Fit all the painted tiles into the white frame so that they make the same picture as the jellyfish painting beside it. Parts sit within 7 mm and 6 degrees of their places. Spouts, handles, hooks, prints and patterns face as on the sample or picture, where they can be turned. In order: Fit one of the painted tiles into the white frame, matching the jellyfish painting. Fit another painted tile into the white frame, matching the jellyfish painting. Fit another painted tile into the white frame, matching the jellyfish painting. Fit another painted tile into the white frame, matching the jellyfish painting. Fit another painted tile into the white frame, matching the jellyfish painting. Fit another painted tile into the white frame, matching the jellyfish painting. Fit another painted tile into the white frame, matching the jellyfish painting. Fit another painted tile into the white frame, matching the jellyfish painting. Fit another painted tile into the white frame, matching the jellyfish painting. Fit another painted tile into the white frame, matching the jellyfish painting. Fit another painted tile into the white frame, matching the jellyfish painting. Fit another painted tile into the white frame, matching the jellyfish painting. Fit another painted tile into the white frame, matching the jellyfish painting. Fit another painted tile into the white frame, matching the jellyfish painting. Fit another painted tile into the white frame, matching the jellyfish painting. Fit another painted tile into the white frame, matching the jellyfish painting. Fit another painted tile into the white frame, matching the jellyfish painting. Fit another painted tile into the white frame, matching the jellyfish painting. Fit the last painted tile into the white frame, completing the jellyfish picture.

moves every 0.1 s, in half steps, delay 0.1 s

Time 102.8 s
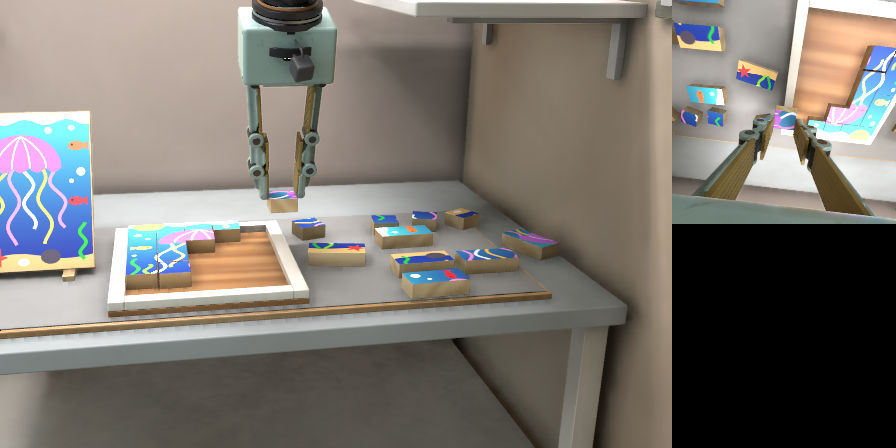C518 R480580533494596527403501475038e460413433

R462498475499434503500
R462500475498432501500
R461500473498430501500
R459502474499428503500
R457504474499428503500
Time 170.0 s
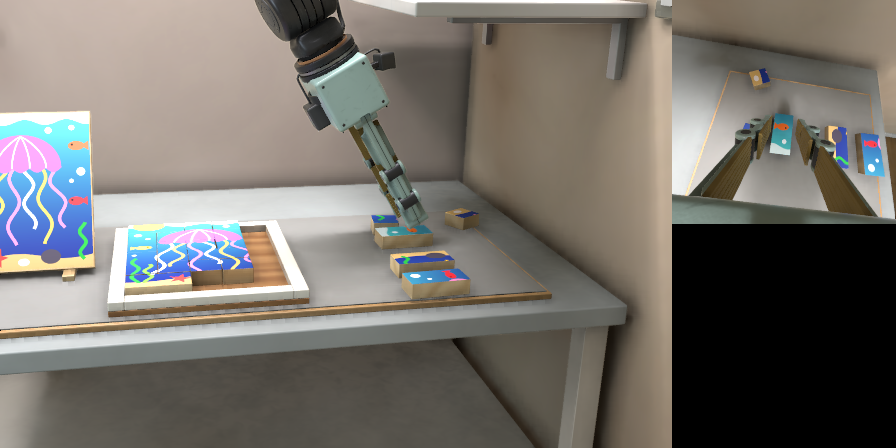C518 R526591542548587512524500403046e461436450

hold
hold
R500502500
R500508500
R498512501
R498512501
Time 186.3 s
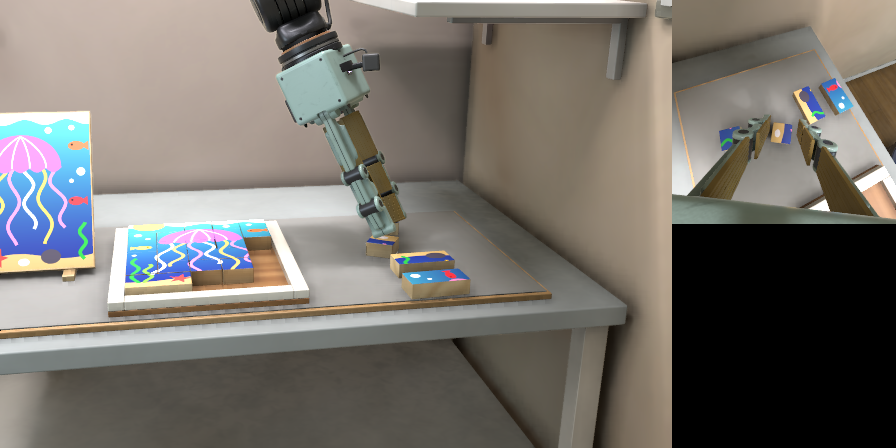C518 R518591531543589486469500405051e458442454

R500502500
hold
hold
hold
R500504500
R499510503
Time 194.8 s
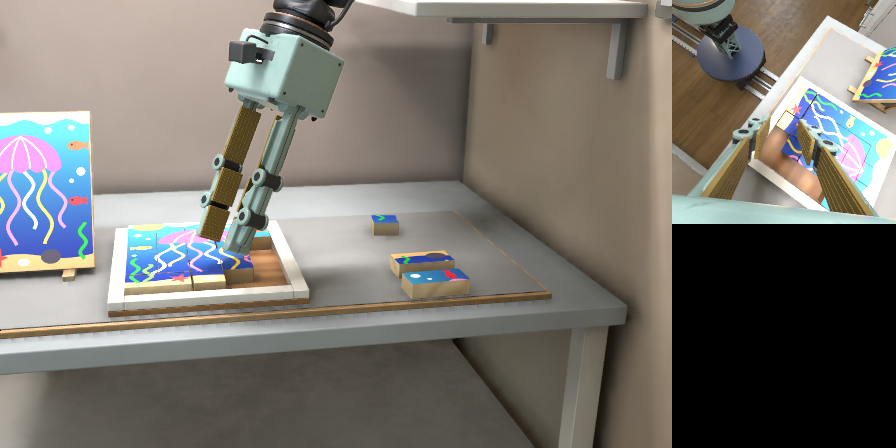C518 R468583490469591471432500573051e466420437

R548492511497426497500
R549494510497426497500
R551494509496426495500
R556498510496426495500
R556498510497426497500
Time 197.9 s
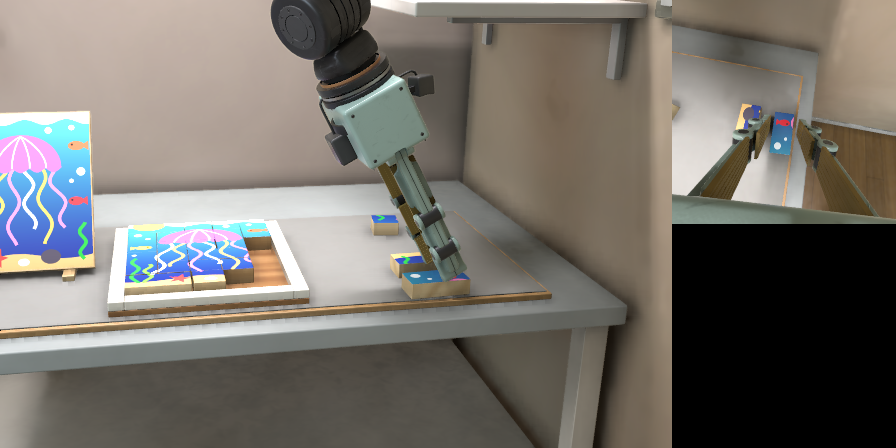C518 R533593496546588512526500404051e471416432

R500512500
R500510500
R500506500
hold
hold
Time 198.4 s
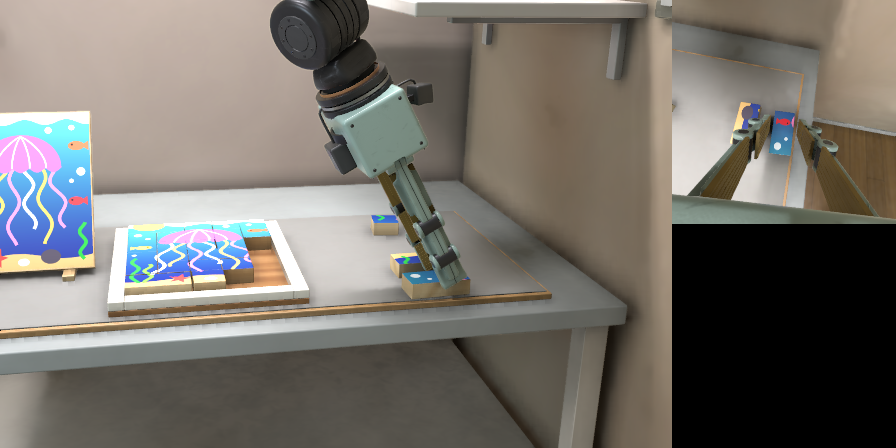C518 R533595496546588512526500404051e472418433

R500500500500500500481
hold
hold
R500502500
hold
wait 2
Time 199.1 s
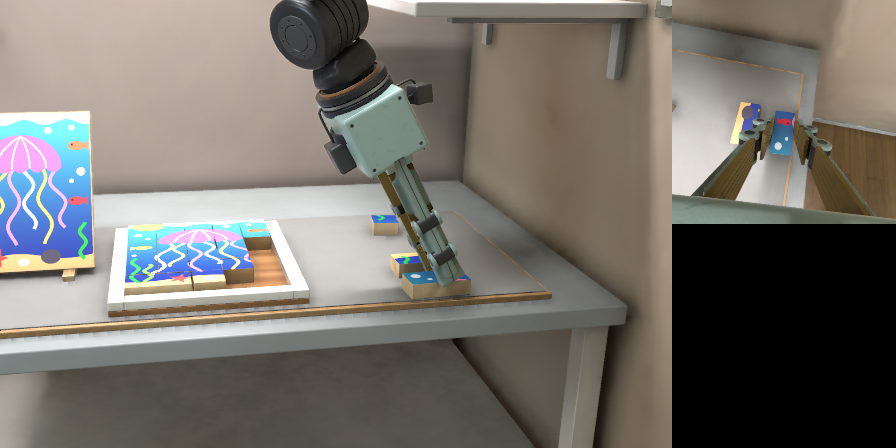C518 R533595496546588512526500404038e472418433

R500502500500500500490
hold
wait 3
R500494500
R500484500
R498466501
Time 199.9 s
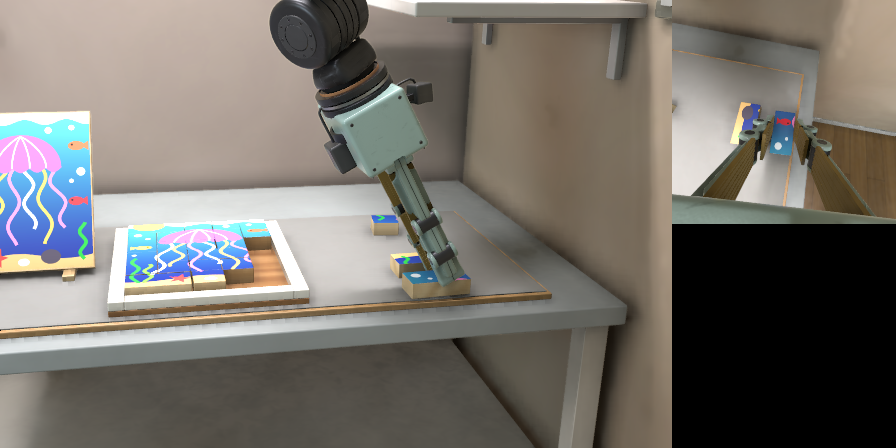C518 R533595496546588513526500404038e472418433

R494452502500504500500
R475448508498520501500
R453454517498540501500
R428468525497556499500
R417476530497564499500
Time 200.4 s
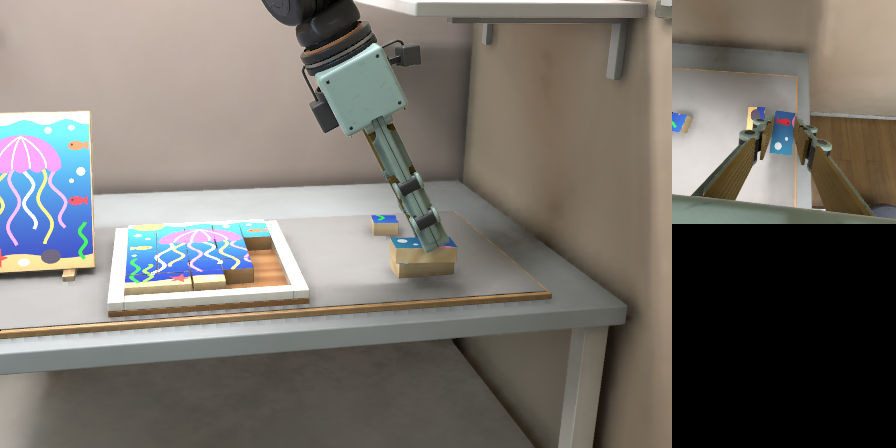C518 R527583498546588504508501400038e465412430

R413484531497566499500
R413488531498568501500
R413492529500568500500
R413496529500568500500
R415498530498568501500
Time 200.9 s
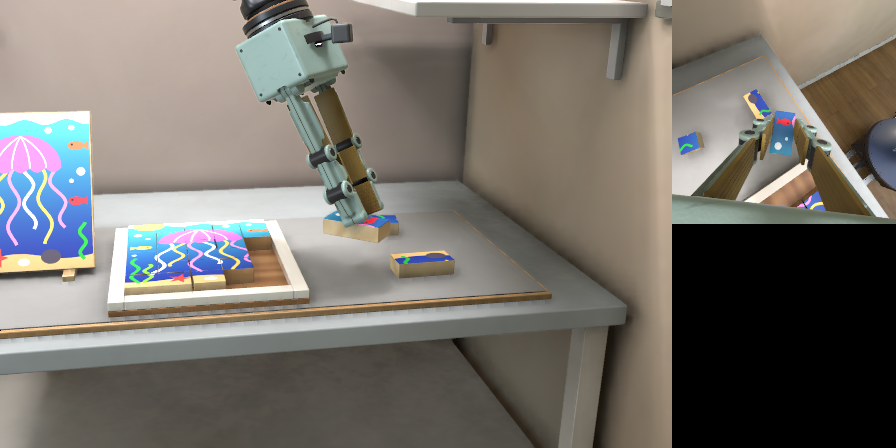C518 R505579506541588477451501413038e452421442

R417500530498568501500
R416506528499568503500
R418510527501568502500
R424518525501566502500
R431524522499560503500
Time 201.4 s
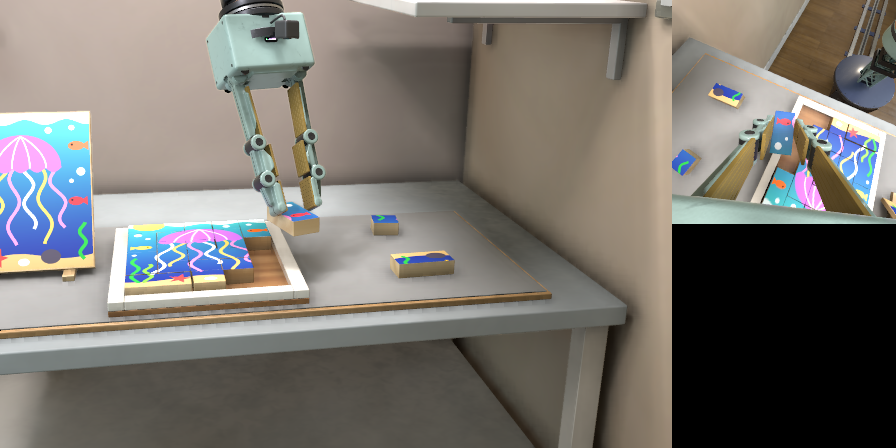C518 R484580513522588458411501455038e447436453

R454530514499540503500
R477532507499520503500
R494524500501508502500
R500514500
hold
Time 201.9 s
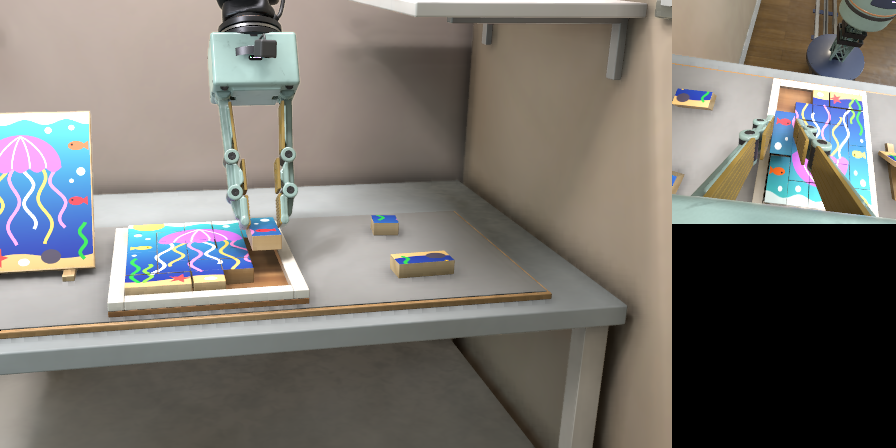C518 R475586516510588453402500479038e448446459

hold
hold
hold
R501504502
R501508502
R501512502
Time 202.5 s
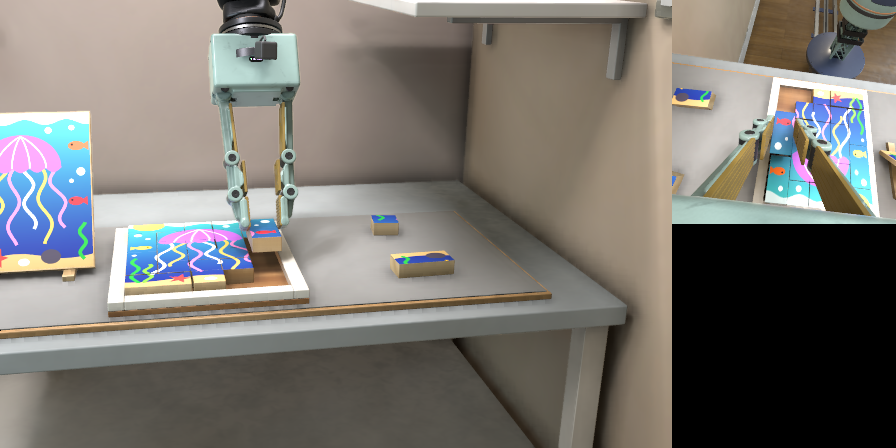C518 R476587516510588453402500479038e448447459

R498512501
R496512502
R494512500502498499500
R496510502
R497510503
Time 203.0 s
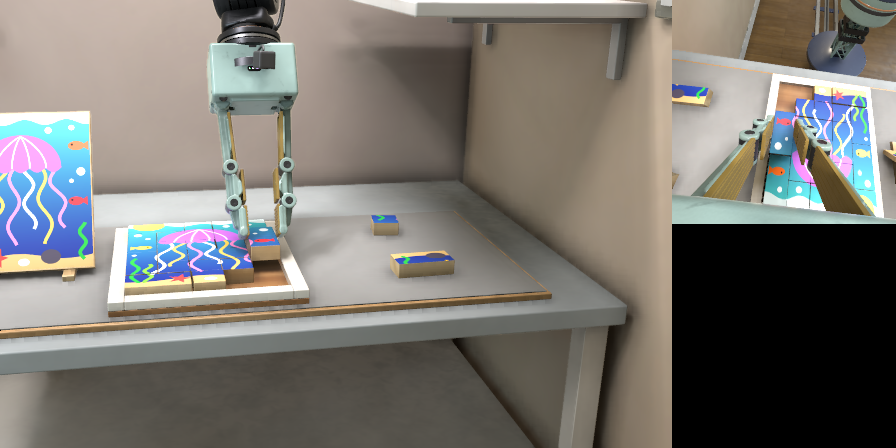C518 R475590516511588454402500478038e448448460

R499510503
R500510500501500502510
R500506500501500502505
hold
hold
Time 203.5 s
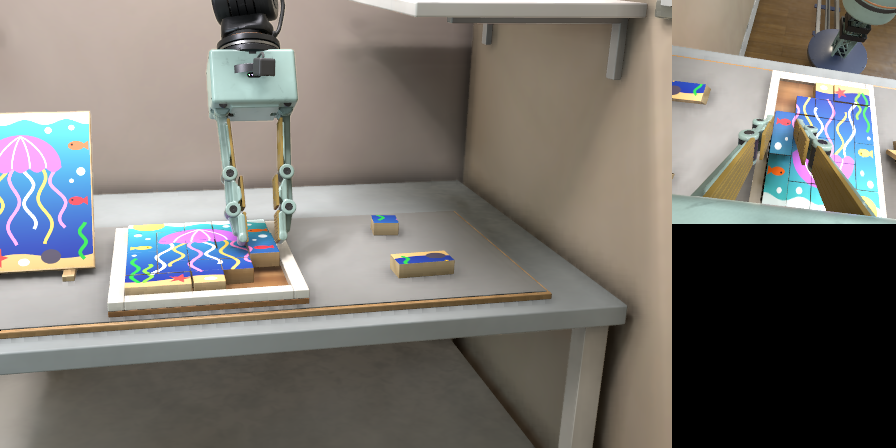C518 R475592517510588454402500478045e448449461

hold
hold
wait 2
R500494500
R503486501500500500508
R511474511500492500500
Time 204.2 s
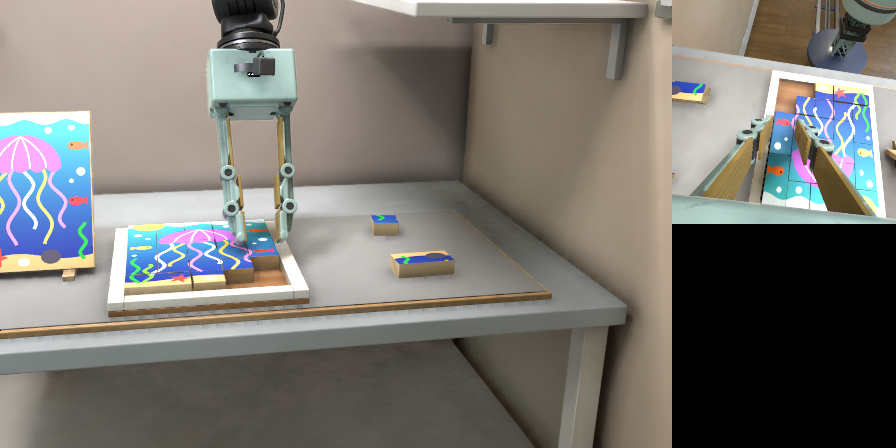C518 R475591517510588454402500478043e448449460

R522466521500480500500
R540466540499460498500
R558470552499444498500
R567480563499436498500
R570486565501434497500
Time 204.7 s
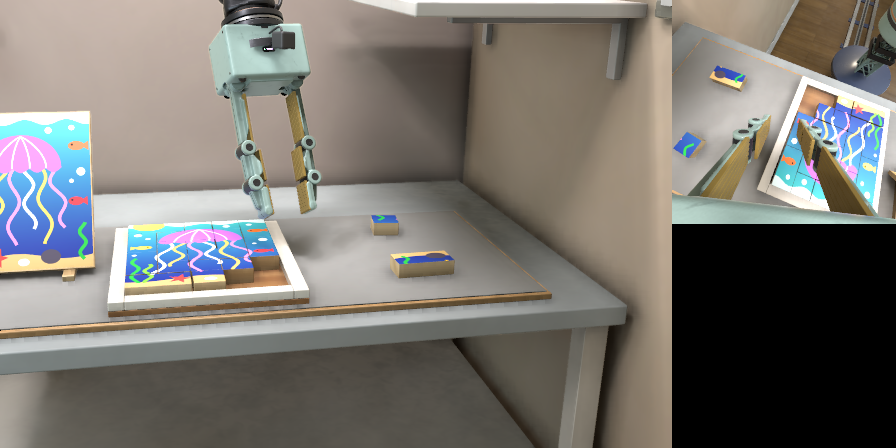C518 R484583526523588459414499450051e447448460

R570494565501432497500
R571496564503432497500
R571500564503432497500
R571502564503432497500
R573508563506432498500
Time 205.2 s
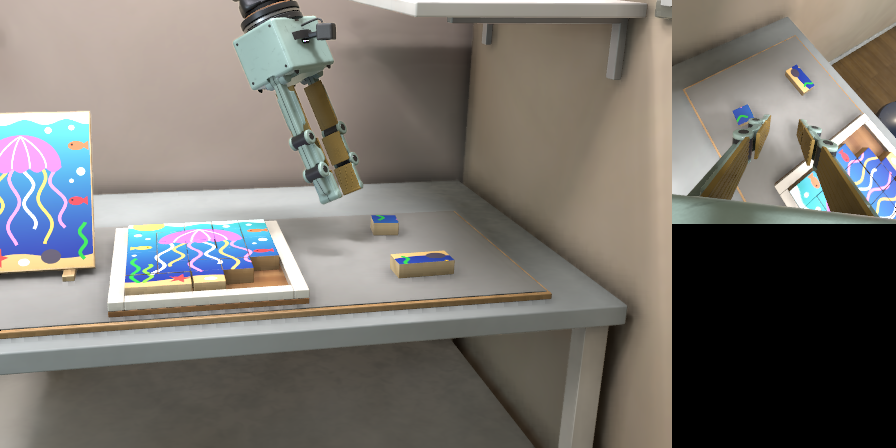C518 R502582542541588477456498410051e448449460

R572516561506432498500
R565524553506440498500
R553534545504450498500
R535536527504468498500
R516532513504484498500
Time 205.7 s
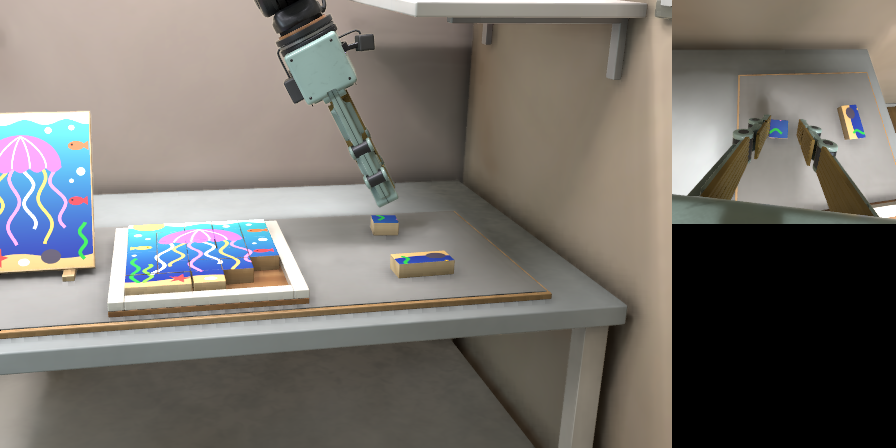C518 R519588555547589500504498400051e455448459

R502520504
R501510502
R500504500
hold
hold
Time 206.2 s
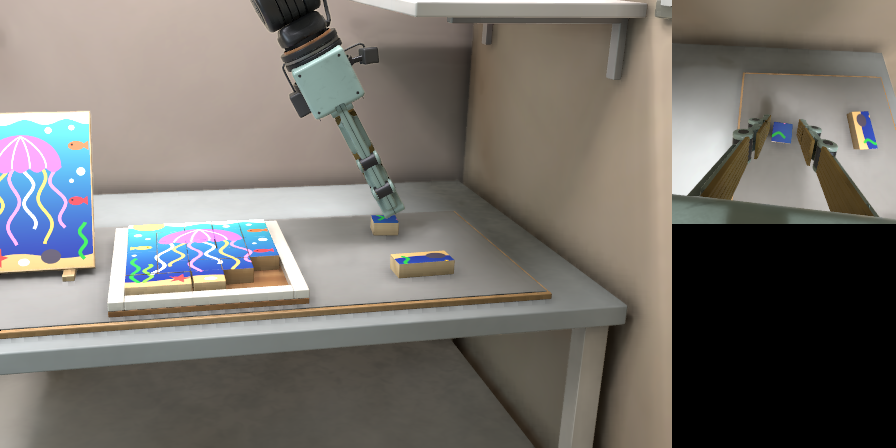C518 R520592556547588503508499400051e456450459

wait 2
R500504500
R498510501
R498514501
R500512500
R500510500503500501500
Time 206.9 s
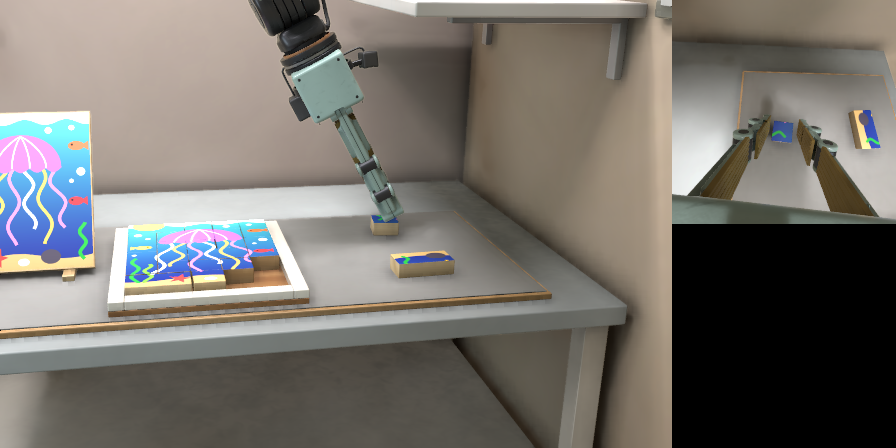C518 R519593556547588503508500400051e456451459

R500512500
R499512498
R500510500
R500506500
hold
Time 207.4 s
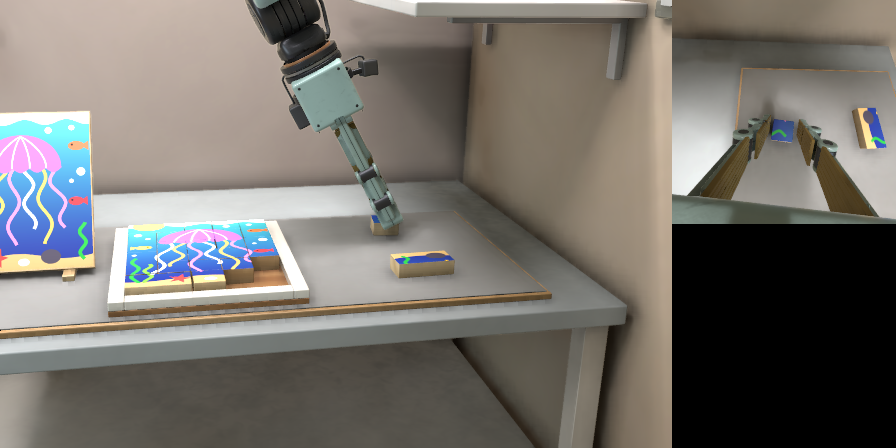C518 R519596556547588504508501400051e457452460

R500502500500500500481
hold
hold
hold
hold
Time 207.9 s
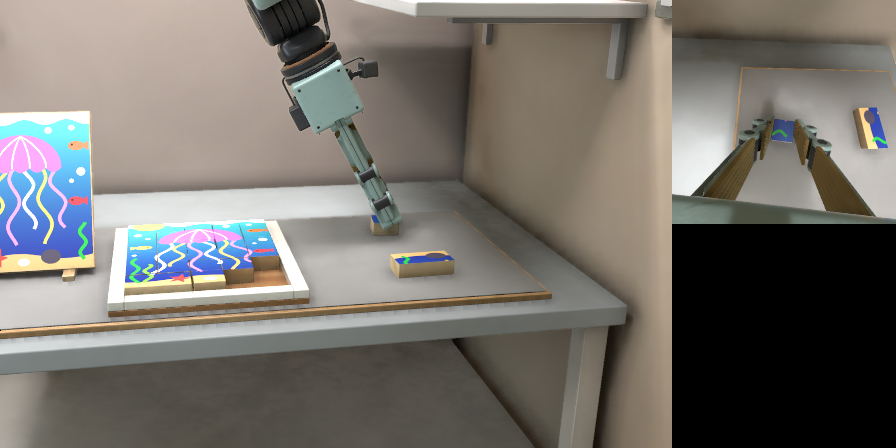C518 R519596556547588504508501400039e457452460

hold
hold
R500500500500500500490
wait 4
R500492500
R500484500
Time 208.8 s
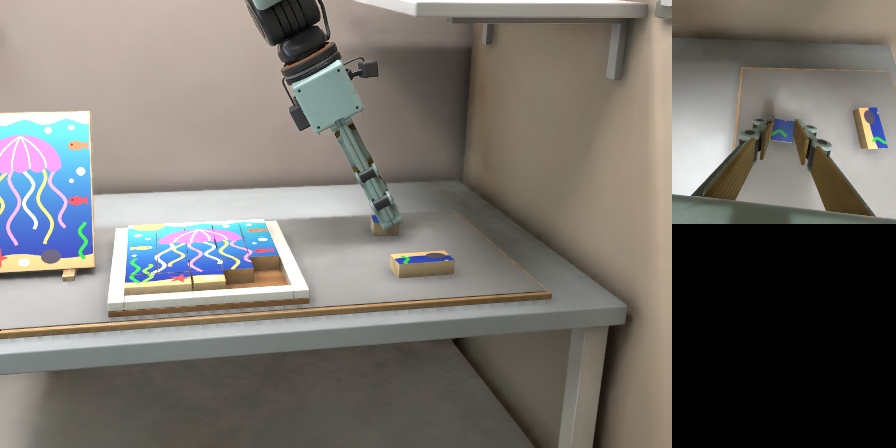C518 R519596556547588504508501400038e457452460

R500468500
R497456497498504501500
R482452482498520501500
R464460465498540501500
R450474451497556499500
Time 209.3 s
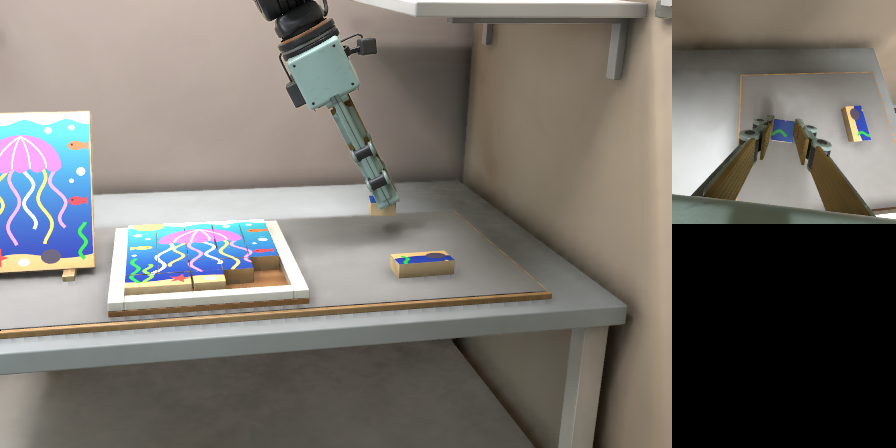C518 R517587554546589501499501400038e456447458

R442482442497566499500
R439492436496570500500
R441500435496570502500
R444510441494568502500
R452516446494560502500
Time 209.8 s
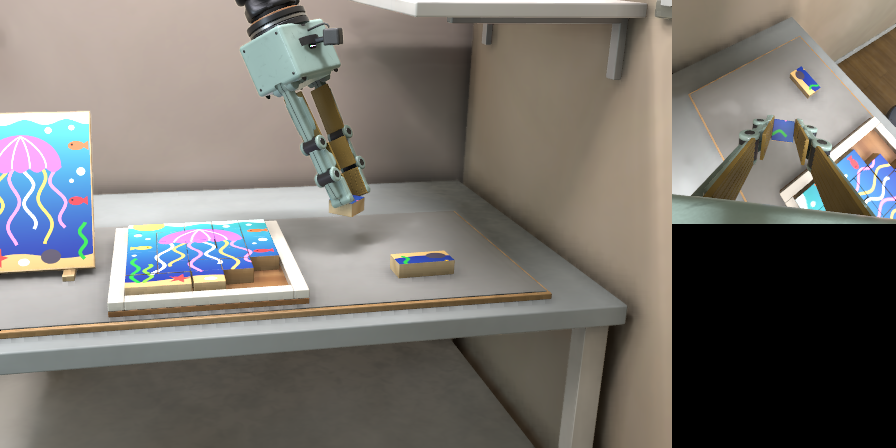C518 R501584538538589474441502419038e449449460

R468524463494542502500
R485526478496522502500
R495522493
R499514498
R500506500
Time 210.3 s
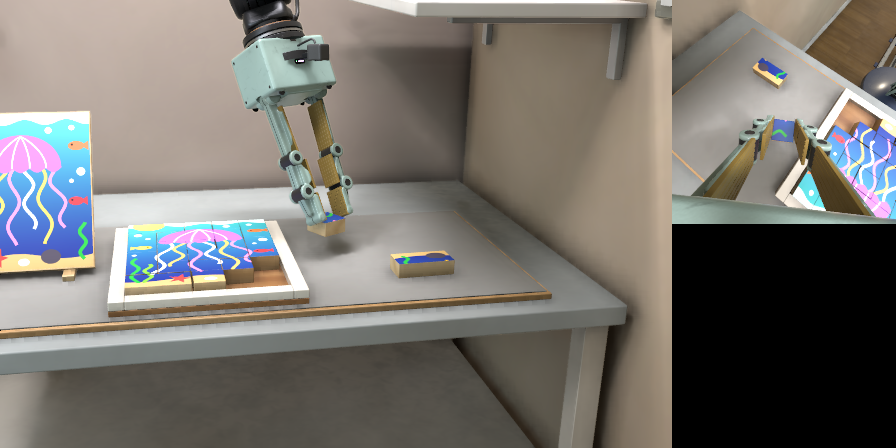C518 R497589533532588465426500432038e450454462

hold
hold
hold
R500504500
R500508500
R500516500
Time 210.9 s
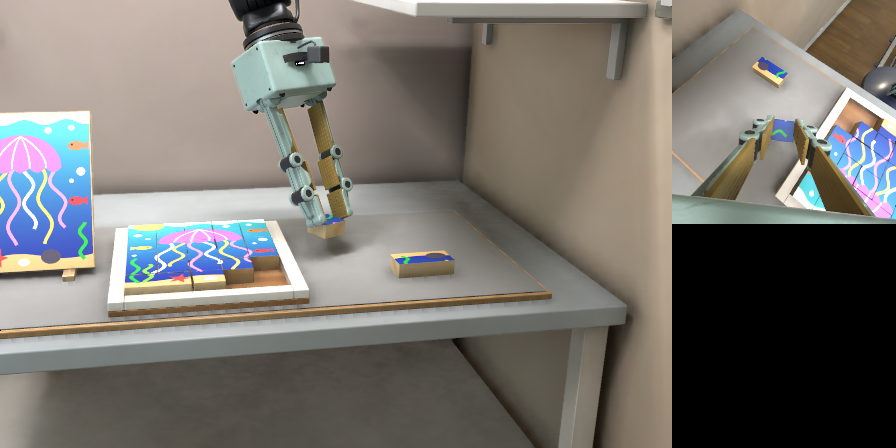C518 R497590533532588466426500432038e450454462

R498522501
R498526501
R500524500
R500518500503502501500
R500512500503502501510
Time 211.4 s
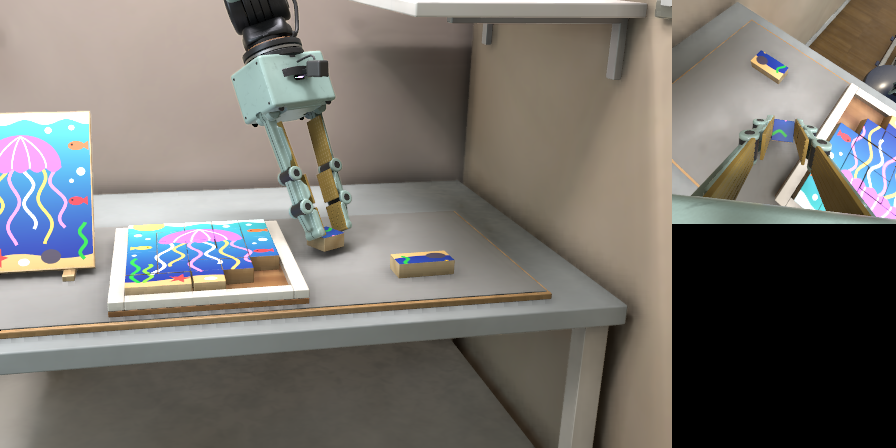C518 R496595533532588465426500432038e450458464

R500506500500500500508
hold
hold
hold
hold
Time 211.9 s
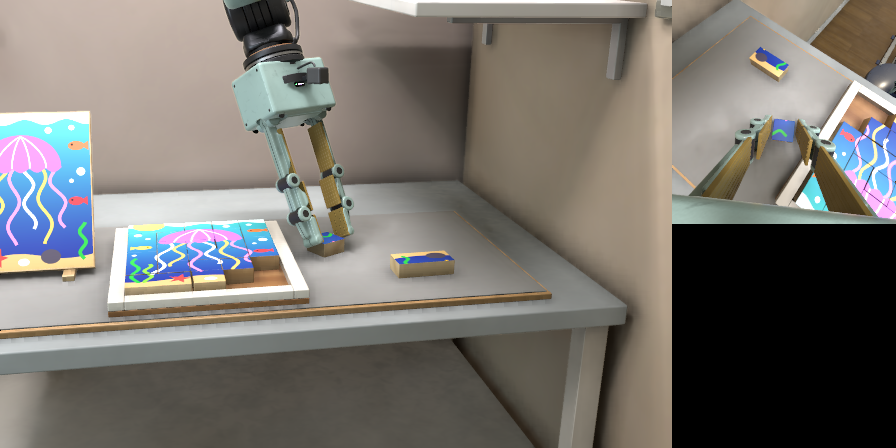C518 R496597533532588465426500433046e450459464

hold
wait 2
R500492500
R499484498503500503505
R501478497511500511500
R504476494521500520500
